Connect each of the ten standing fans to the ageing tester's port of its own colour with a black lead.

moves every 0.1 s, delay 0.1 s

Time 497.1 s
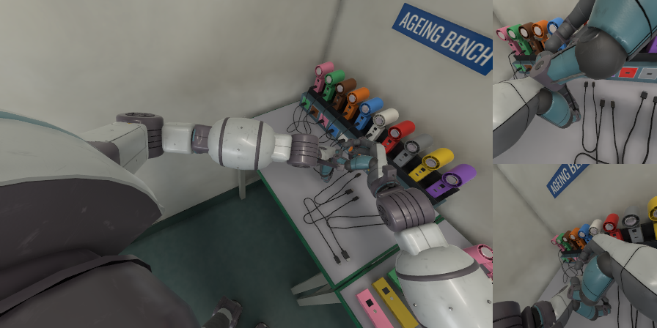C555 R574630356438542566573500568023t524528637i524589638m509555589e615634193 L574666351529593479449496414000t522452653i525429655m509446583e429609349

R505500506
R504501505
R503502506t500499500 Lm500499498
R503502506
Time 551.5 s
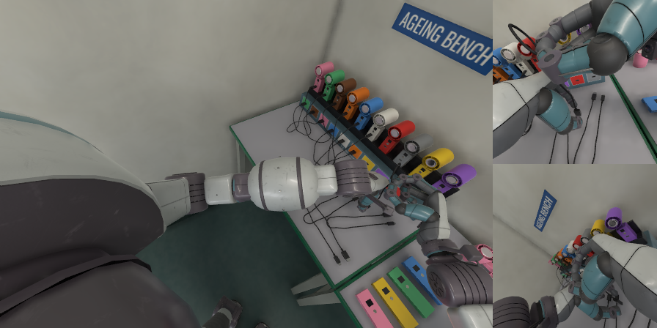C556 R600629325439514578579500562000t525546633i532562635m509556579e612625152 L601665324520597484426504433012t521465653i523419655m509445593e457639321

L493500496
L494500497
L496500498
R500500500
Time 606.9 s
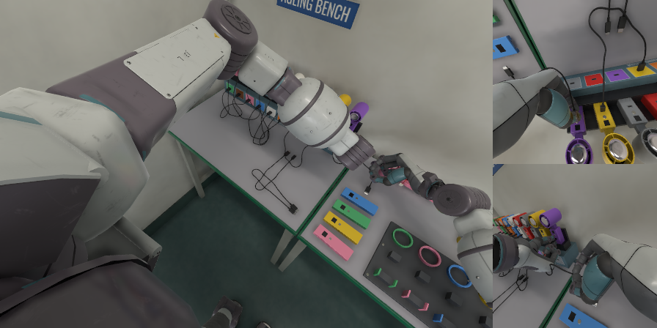C556 R609659354437571532545500590000t523546633i528562635m509556579e636613198 L596654392538509592487402515000t522453653i525433655m509444578e488556368

hold
hold
hold
hold
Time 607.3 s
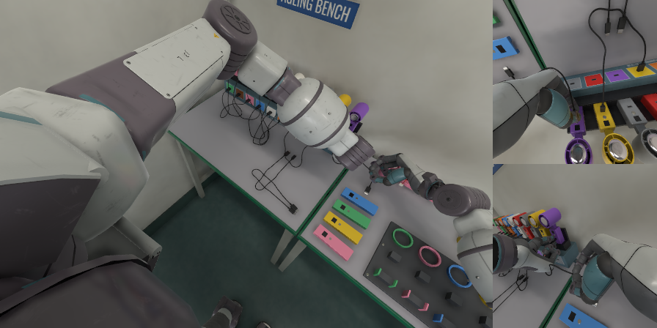C555 R609659354437571532545500590000t523546633i528562635m509556579e636613198 L596654391538509592487402515000t521453653i525433655m509444578e488556368

L500500500
Lt503477491i504523490
L500500500t501492497i501508497
Lt500501500i499500500
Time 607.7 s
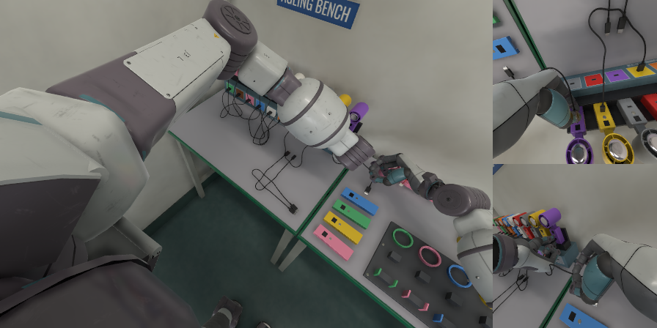C555 R609659354437571532545500590000t523546633i528562635m509556579e636613198 L596654392538509592487402515000t522454653i527433655m509444578e488556368

L500500500i498500500
Li500499500
Lt500500499
Lt500502500i499498499
Lt501506500i499493499m500501504
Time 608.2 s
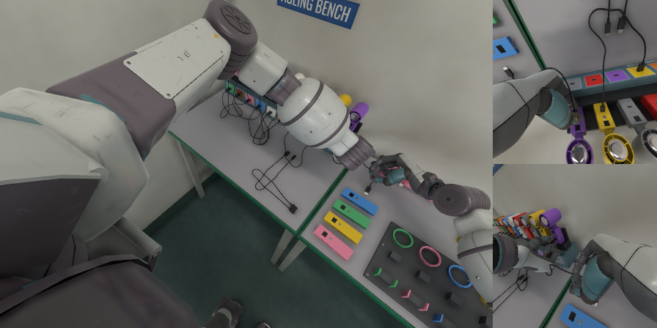C555 R609659354437571532545500590000t523546633i528562635m509556579e636613198 L596654392538509592487402515000t521456653i525430655m509444578e488556368

Lt500509500i498488499m500503506
Lt500507500m500501509
Lt500503500i499495500
Li500499501m500500503
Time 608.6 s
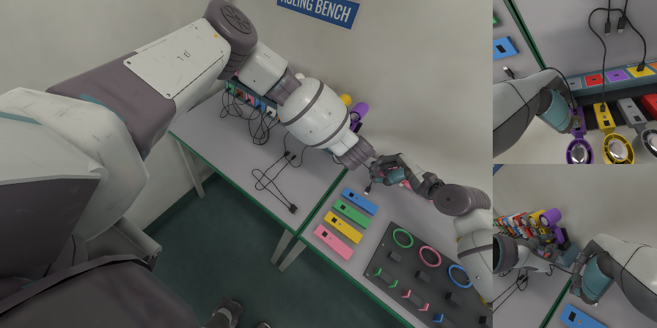C555 R609659354437571532545500590000t523546633i528562635m509556579e636613198 L596654392538509592487402515011t521465653i523420654m509446586e488556368

L500499499m500500503
L498496490
L494491480m499500503
L489483470m499500503
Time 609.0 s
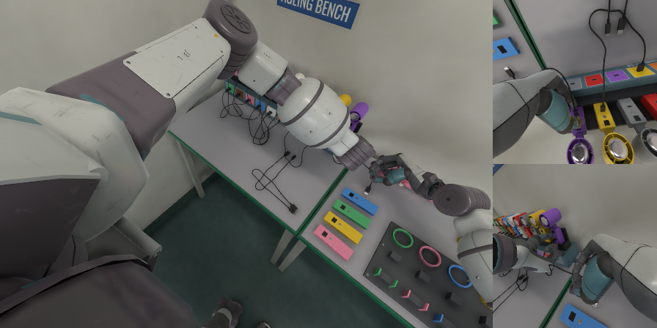C556 R609659353437571532545500590000t523546633i528562635m509556579e636613198 L595653389538509592487402515012t521465653i523419655m509446590e487556368

L483475466499499499500
L479473469494491494500e486489506
L477477476488483488500
L479486485484477484500
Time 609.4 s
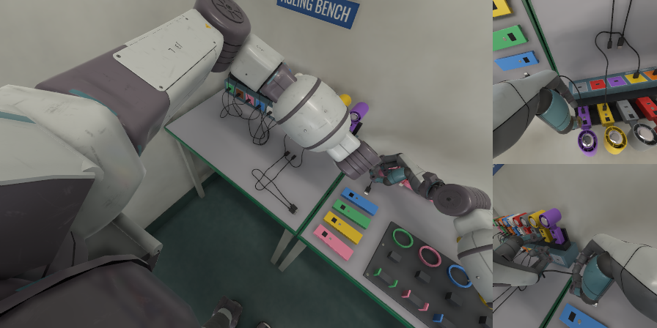C555 R609659354437571532545500590000t523546633i528562635m509556579e636613198 L588643377532512594481404519012t521465653i523419655m508446592e482552371

R500499501 L482494491482474482500
R495496501502501502500 L484498495481473482500
R490492500504503504500 L484500496481473482500e474518501
R483488498505506507500 L485500497481473481500e473517501
